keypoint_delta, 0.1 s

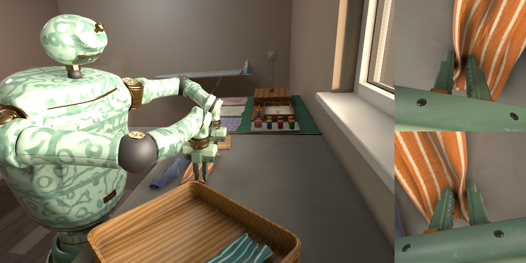R -23 440 792, -4 100 5, 95 5 -31, 18. L 25 440 956, -6 100 -2, -96 -6 26, 16. Base. Camera 454, -3 33 95, 100 8 0

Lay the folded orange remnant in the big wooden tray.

R499502501501499498493499501 L499502501501499499492499501 B500500500
